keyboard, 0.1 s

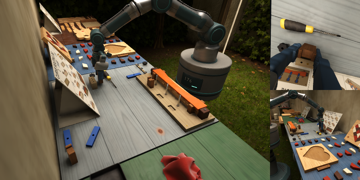R -196 540 895, -1 100 0, 44 0 -90, 43. Base. Camera 597, 2 58 82, 100 -3 0

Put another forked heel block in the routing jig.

> d14 r12 s6 x10
